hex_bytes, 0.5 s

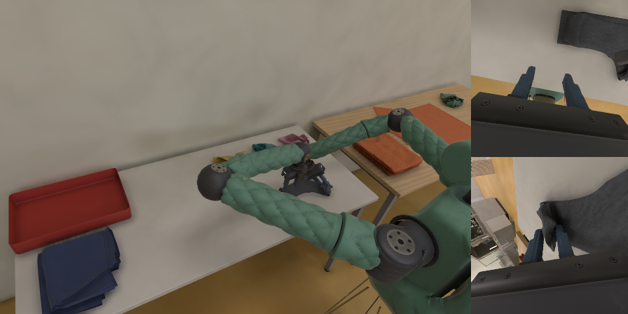R 580 1150 1182, 72 65 -25, -62 76 21, 23. L 350 1026 1029, 0 100 0, 87 0 49, 50. Base. Camera 1990, 6 65 76, 100 -9 0

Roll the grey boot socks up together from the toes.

7FF77C6B35EE7FC7FFC3E7FF7FC8018008008008C9800800800
